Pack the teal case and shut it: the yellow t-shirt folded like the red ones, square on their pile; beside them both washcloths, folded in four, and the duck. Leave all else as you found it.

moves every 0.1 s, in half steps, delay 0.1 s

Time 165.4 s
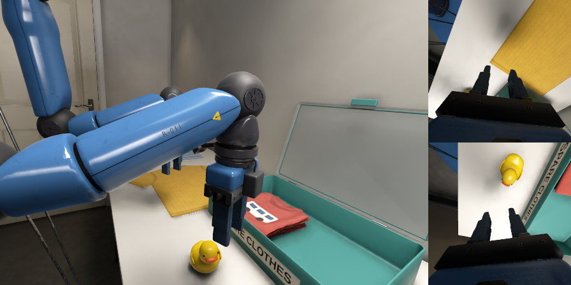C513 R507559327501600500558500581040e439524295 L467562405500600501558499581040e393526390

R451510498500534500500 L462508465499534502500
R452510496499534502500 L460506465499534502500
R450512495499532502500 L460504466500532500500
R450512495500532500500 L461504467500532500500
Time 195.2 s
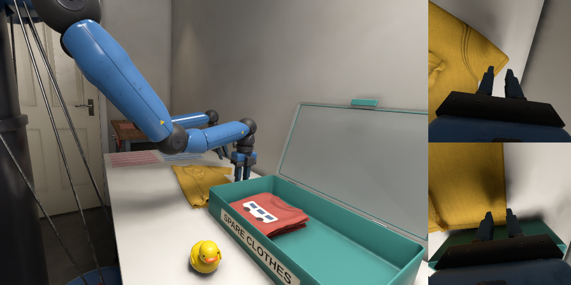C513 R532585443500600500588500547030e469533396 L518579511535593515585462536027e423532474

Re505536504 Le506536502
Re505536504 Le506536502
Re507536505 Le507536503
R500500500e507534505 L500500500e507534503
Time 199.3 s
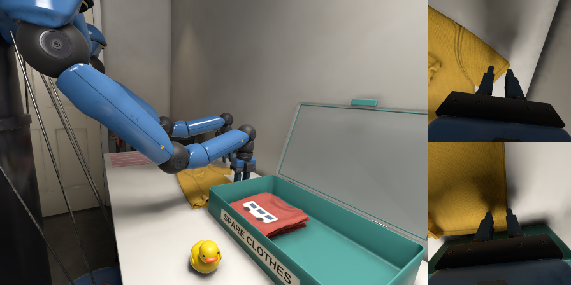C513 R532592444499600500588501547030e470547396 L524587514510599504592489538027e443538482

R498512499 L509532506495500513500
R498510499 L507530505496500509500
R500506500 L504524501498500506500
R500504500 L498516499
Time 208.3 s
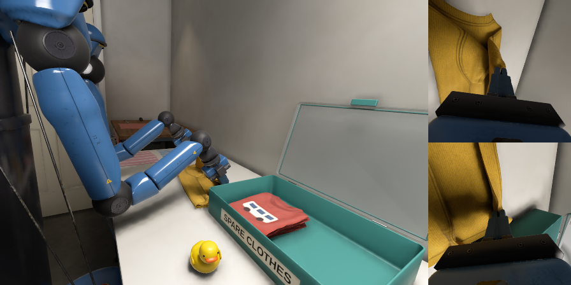C513 R517588437549583526573444539003e435570371 L480573496561575526569434529002e381572458

R491510496508500486500 L468534487502500494500
R493510495507500488500 L470538488
R493510497506500490500 L475538488501500498500
R494510498506500491500 L480540490
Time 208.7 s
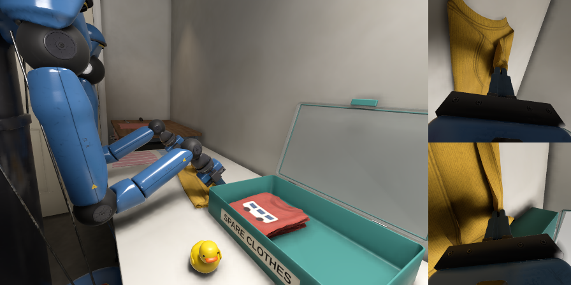C513 R516590436558576530567435536003e428572365 L473581493564572527566430528002e367572452

R494510498503500493500 L483538493
R496508499 L487532495
R498506499501500498500 L489526496
R498506499 L493520497
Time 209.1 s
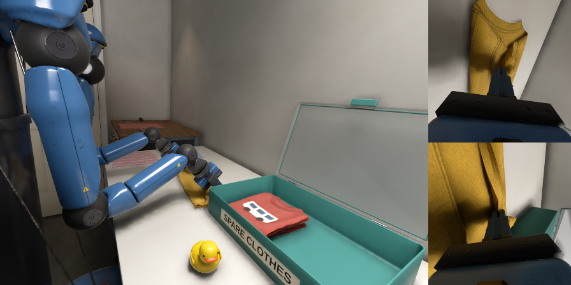C513 R514592436562572532563430534003e424572362 L469589491565571527565430528002e359571450

L496514499
R498502499
L500502500
hold
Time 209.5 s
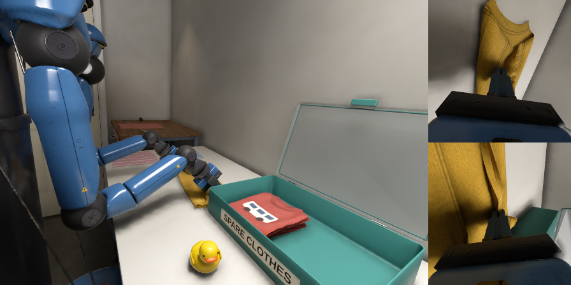C513 R514593436562571532563430534003e424572361 L468592491565571527565430528002e357570449

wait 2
R501498498500500500515 L500498500500500500518
R501496498 L500496500
R500496500 L500494500
L500494500
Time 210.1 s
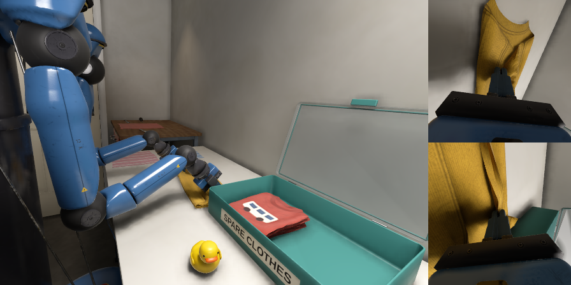C513 R514593435562572532563430534003e424572361 L468592491565571527565430528002e357570449

R496496499499500502500 L496494499499500502500
R493496495498500506500 L493496497498500506500
R490498494496500511500 L489498496496500509500
R487498490492500514500 L487500495495500513500
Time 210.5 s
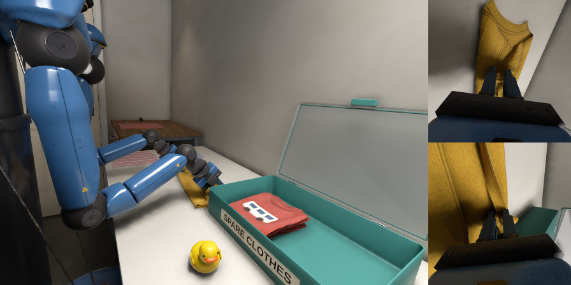C513 R513592435561573532564432534018e424572362 L468591491563573527567431529020e358570449

R485498490491498516500 L485500494494500515500
R483500489491498518500 L485500494494500515500
R483502489490500520500 L485500494495500513500
R486502488490500520500 L483500493494500515500
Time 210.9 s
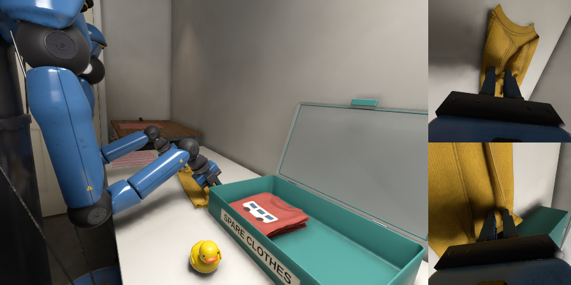C513 R510592433551581528572442539018e427572364 L464591489556580524573440531020e361571450

R485500490491500518500 L484500491494500515500
R485500490491500518500 L486500492494500515500
R485500490491500518500 L485500494494502515500
R487500490489500517500 L485500494494502515500
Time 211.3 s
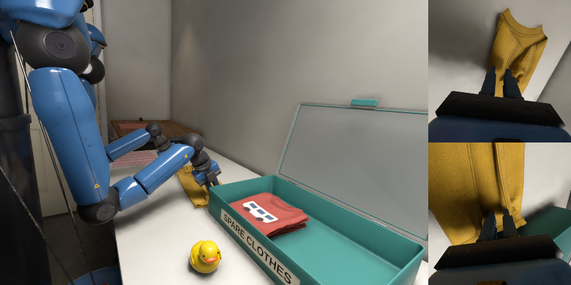C513 R507592430539590521579456542018e430571367 L461591488546586520579449534020e364572452

R487502490489500517500 L485500494494500515500
R489502491491500516500 L485500494495500513500
R492500493495500513500 L489500496496500509500
R495500496496500509500 L493500497497500507500
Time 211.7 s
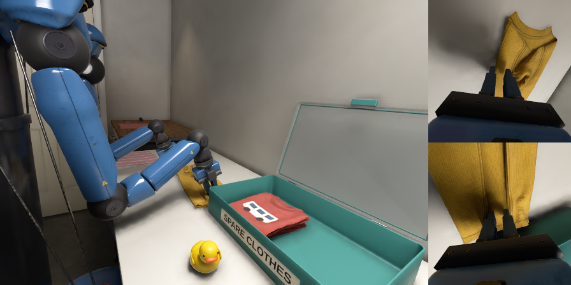C513 R504593428527595515584469545018e434570371 L458591487537591516584460535020e368572453

R496500499
hold
hold
hold
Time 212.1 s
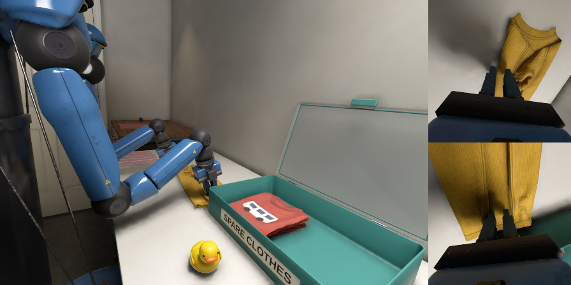C513 R503593428523596513585474546018e436570372 L457591486534593515586463536020e369572453

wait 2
L500498500
R500502500 L500494500
Re497488497 L500486500e500486500
Re493478495 L500478500e498476499
Re492472493 L501474498e498470499
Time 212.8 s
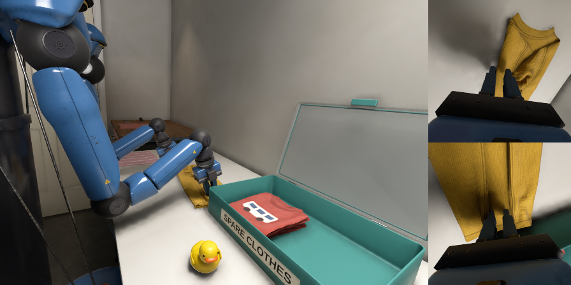C513 R503593428523596513585473546018e435569371 L457590486534593515586463536020e369571453

Re490470492 L499470497e498468499
Re490466492 L500464500e498464499
Re492464493 L500462500e498460499
Re492462493 L500462500e498460499
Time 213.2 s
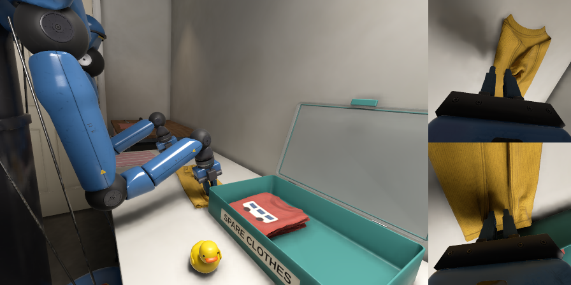C513 R503593428523596513585474546018e433562370 L457583486534593515586463536020e369564453

Re492462493 L500462500e498460499
Re493464495 L500464500e500464500
Re495468496 L500466500e500468500
R501498498e497474497 L500472500e500472500
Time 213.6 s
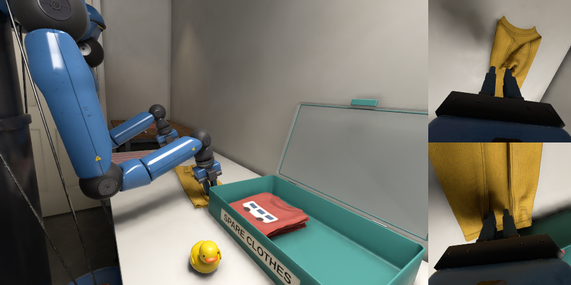C513 R503593428523596513585474546018e432554368 L457575486534593515586463536020e369555453

Re498478499 L500478500e500478500
L500486500e500486500
L500492500e500494500
hold
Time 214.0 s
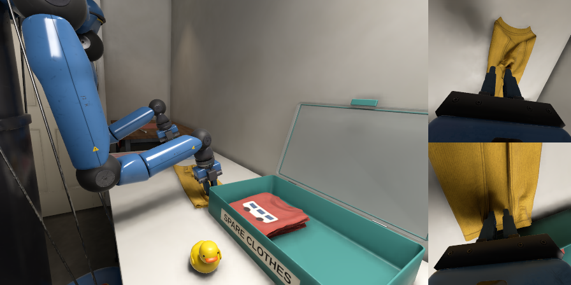C513 R503593428523596513585473546018e431549367 L457570486534593515586463536020e369550453

hold
hold
R500498500497500503494 L501502507499500502492
R500498500496500505500 L505506515498500506500
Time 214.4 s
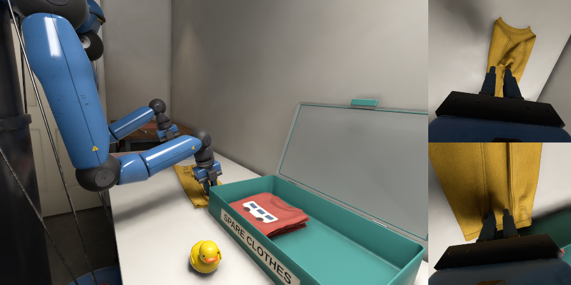C513 R503593428523597513585474546018e431549367 L457570486534593515586463536020e369550453

R500498500497500507500 L509510525494500510500
R502496501496502509500 L513514531492498514500
R502496501494502510500 L516516536494498515500
R503498499494500510500 L516516536494500515500
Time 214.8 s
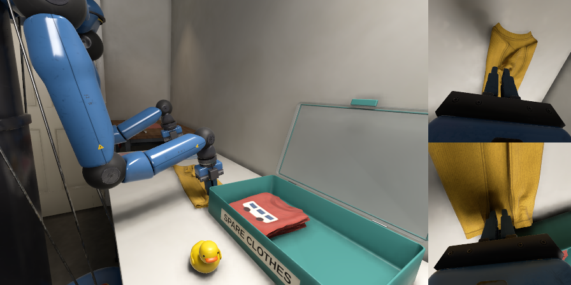C513 R503593428517598509587480546012e434549369 L459572492526596511588472538012e377551456

R503498499494500510500 L516516536493500517500
R501496498494500510500 L516516536493500517500
R502496501494500510500 L516516536494500515500
R502498501494500510500 L514516536494500515500
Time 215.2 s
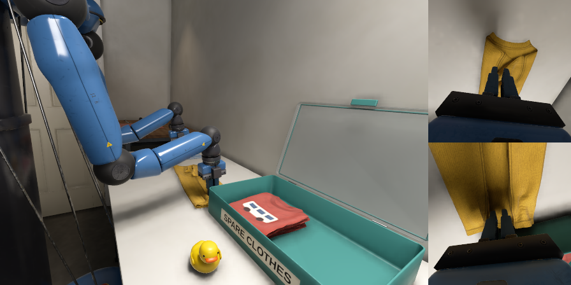C513 R504592427509599505588490547012e438547373 L463576500514599506591485538012e388550462

R503498499496500511500 L514516536494500515500
R501498498496500511500 L514514534494500515500
R502496501495500507500 L511510526496500511500
R500498500496500505500 L506506517497500507500
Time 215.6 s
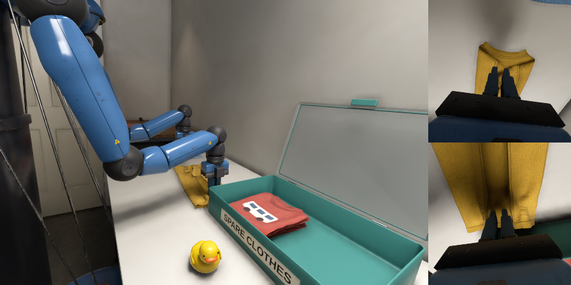C513 R504592427501600501588499547012e442546376 L466580508503600501592497539012e398547468

L501504509
hold
hold
hold
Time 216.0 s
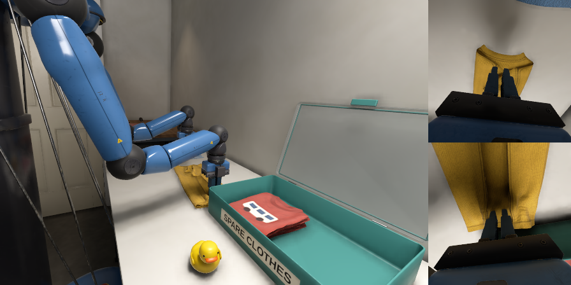C513 R504592427500600499588500547012e444545377 L466581510500600500592500539012e401546471

R500502500 L504504501
L505512504
R500504500 L506518507
R500506500 L506522507
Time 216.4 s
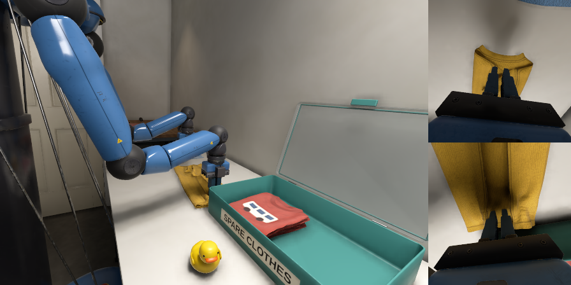C513 R504592427500600499588500547012e444545377 L467582510501600500592500539012e401546471

R498506499 L506524507
R500506500 L504526506
R500506500 L505526504500498500500
R500504500 L503526503
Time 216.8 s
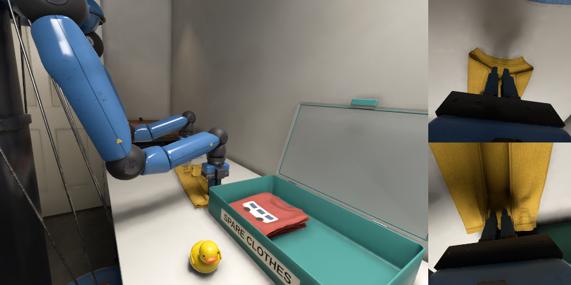C513 R504594427500600499588500547012e443545377 L468588512500600500592500539012e401546471

R500506500502500501500 L501526503
R500506500 L500524500
L500520500
R501502498 L500514500
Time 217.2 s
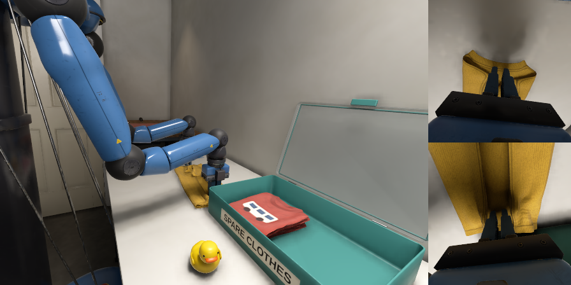C513 R504595427500600500588500547012e443545377 L469594512500600500592500540012e401546471

hold
hold
hold
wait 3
R500502500 L500502500
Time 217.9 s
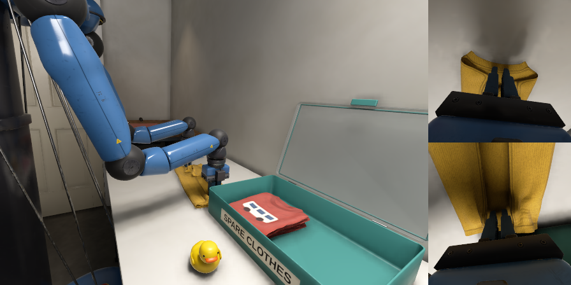C513 R504595427500600500588500547012e443545377 L469595512500600500592500540012e401546471

R500504500
R498504499
R498504499
R500506500 L500500500
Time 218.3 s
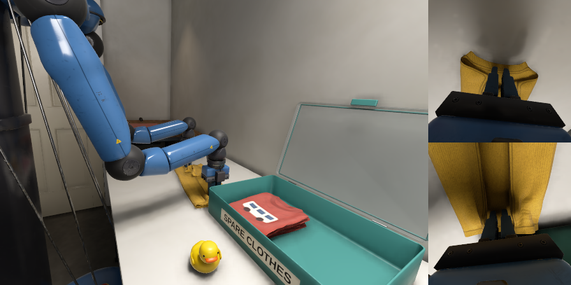C513 R504596427500600500588500547012e443545376 L469595512500600500592500540012e401546471

R500506500 L500502500
R500506500
hold
L501502498
hold
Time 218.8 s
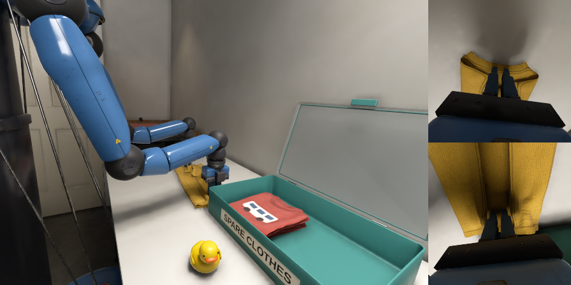C513 R504596427500600500588500547012e443545377 L469596512500600500592500540012e401546471

hold
R500504500
L501502503
hold
L500500500
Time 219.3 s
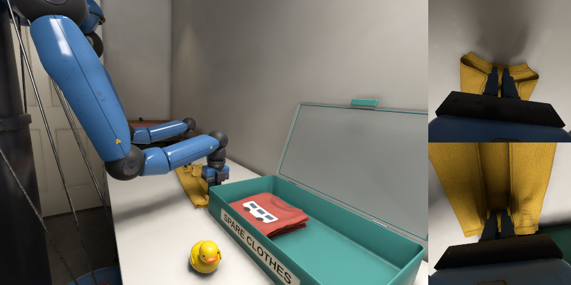C513 R504596427500600500588500547012e443545377 L469596512500600500592500540012e401546471

hold
hold
hold
L500502500
hold
L500504500
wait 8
R497504503 L499504502
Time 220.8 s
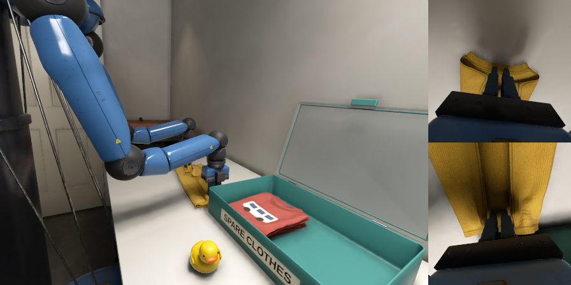C513 R504596427500600500588500547012e443545377 L469596512501600500592500540012e401546471

R495506507 L498504506
R494506510 L493504512
R491506516 L491504518
R487506521 L490504520
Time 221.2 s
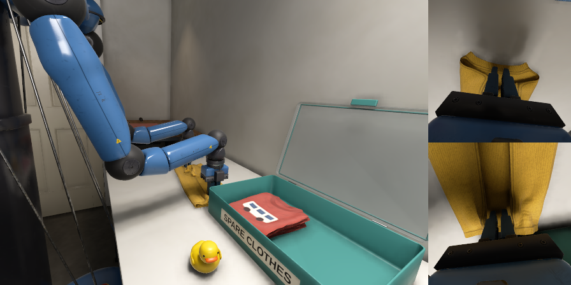C513 R504596429500600500588500547012e443545377 L468596514501600500592500540012e401546471

R487504523 L487504521
R485506522 L487504523
R485506522500500500500 L486504524
R485506520 L487504523501500503500
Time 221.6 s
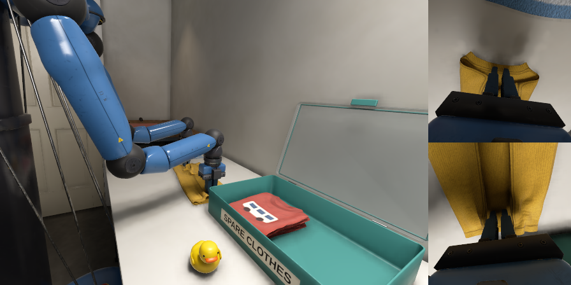C513 R501596433500600500588500547012e443545379 L465596518501600500592500540012e400546472

R487506521 L487504521
R489506517 L491504518
R492506514 L492504514
R494506509 L496504511
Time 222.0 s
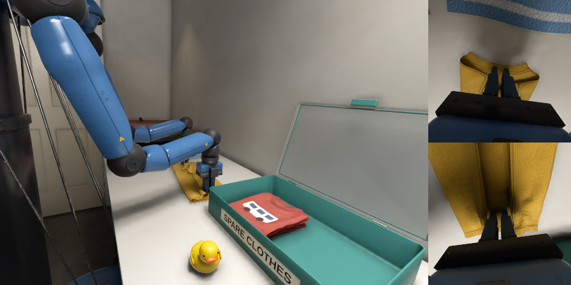C513 R499596437500600500588500547012e443544380 L463596522500600500592500540012e400545474

R496506505
L499504504
hold
L499504502
R500506500 L497504501
R504506501500496500500 L494504500500498500500
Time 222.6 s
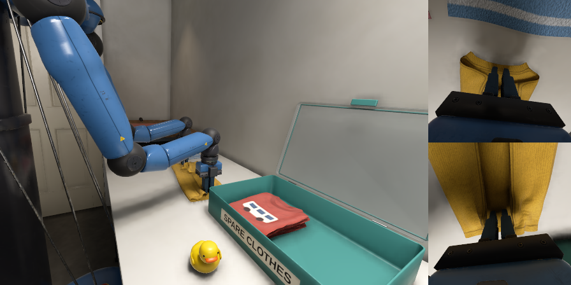C513 R498596438500600500588500547012e443544381 L463596523500600500592500540012e400545474

R505508504500494500500 L489504496500494500500
R507508503499492502500 L485504494500492500500
R511506504499490502500 L483504493500490500500
R513506505500490500500 L480504490499488502500
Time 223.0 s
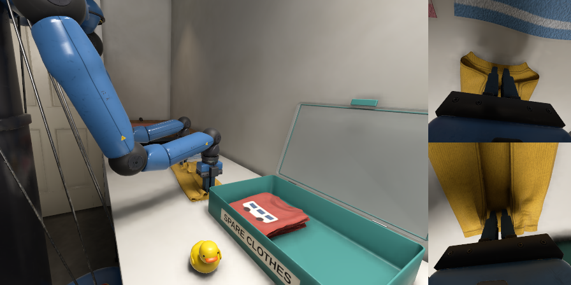C513 R499596439500600500586500550012e444544382 L461596522500600500590500543012e398546473

R515506506500488500500 L477504487499488502500
R517506507500484500500 L473504482500486500500
R519506507500484500500 L471504482500484500500
R518506509500482500500 L470506479499482502500
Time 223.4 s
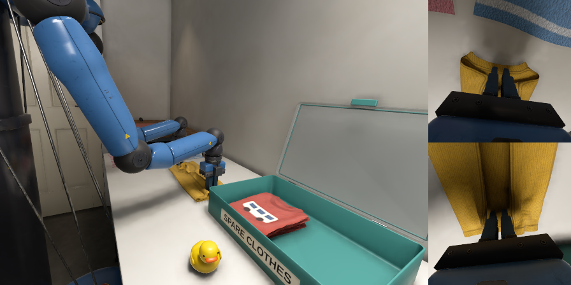C513 R502596440500600500581500558012e446543383 L456596519501600500586500551012e394548470

R520506510500482500500 L470506477499482502500
R520506510500482500500 L469504475499482502500
R519506512500480500500 L470506473499480502500
R519506512500480500500 L473506472500480500500
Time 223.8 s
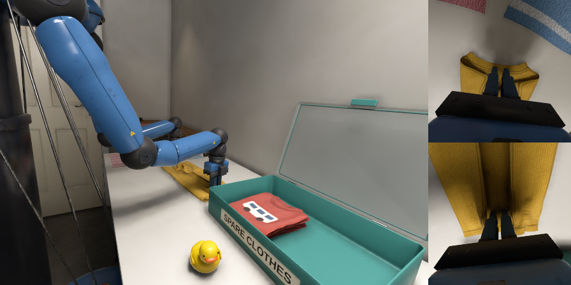C513 R506596442500600500573500568012e449541386 L449596514500600500578500562012e388549465

R517506511500482500500 L473506472500482500500
R517506511500482500500 L473506470499482502500
R516506513500482500500 L474506468499482502500
R518506514500482500500 L474506468499482502500
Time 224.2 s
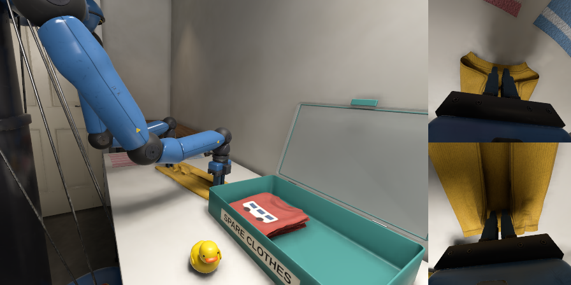C513 R510596445500600500562500578012e453538389 L444596508501600500569499573012e381550460

R516506513500480500500 L475506466499480502500
R514506514500480500500 L477506465499480502500
R514506514500482500500 L477506465499482502500
R514506514500482500500 L480504464499482502500
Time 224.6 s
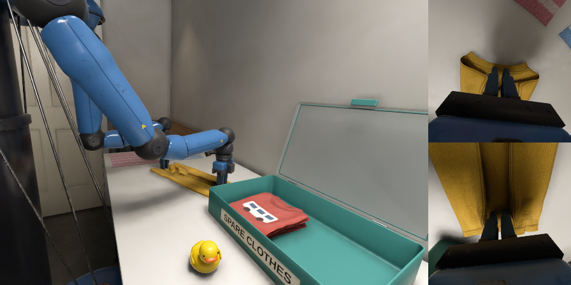C513 R513596448500600500551500586012e456535392 L439596501500600500557500582012e375551455

R514506514500480500500 L481504462500482500500
R511506515500480500500 L483506463500482500500
R511506515500482500500 L483506463499480502500
R511506515500482500500 L483504461497480501500
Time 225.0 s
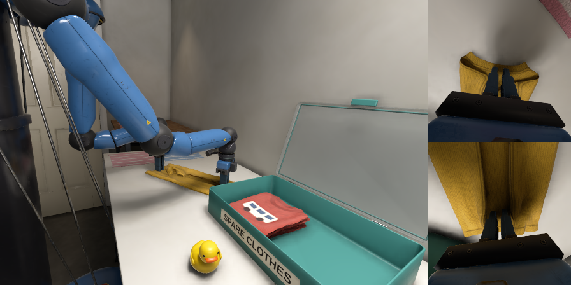C513 R516596451500600500538500593012e459532395 L435596493501600501546499589012e368550451

R511506515500480500500 L484504459497482501500
R508506516500480500500 L487504458499482502500
R507506516500482500500 L489504459500482500500
R507506516500482500500 L489504457500482500500
